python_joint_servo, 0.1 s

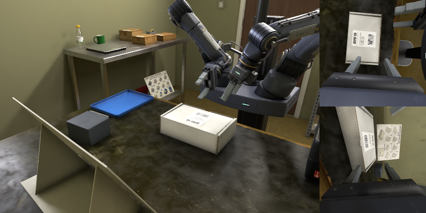R joints -4 47 37 141 -139 88 49, 439 -56 132, 94 3 -34, 34 1 94, 70. L joints 19 37 43 84 -24 68 -62, 517 112 180, 1 -38 -93, -100 -2 -1, 70. Torso joints 539. Base. Camera 1313 444 515, -70 -58 -42, -63 77 -1
right.servo_j([-0.077, 0.814, 0.643, 2.464, -2.422, 1.543, 0.858])
right.gripper.move(0.070)
left.servo_j([0.336, 0.637, 0.754, 1.460, -0.423, 1.191, -1.086])
left.gripper.move(0.070)
torso.move(0.539)
base.move(0.000, 0.000, 0.000)

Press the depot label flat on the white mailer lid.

right.servo_j([-0.078, 0.815, 0.642, 2.464, -2.422, 1.544, 0.859])
left.servo_j([0.334, 0.639, 0.753, 1.460, -0.425, 1.191, -1.084])
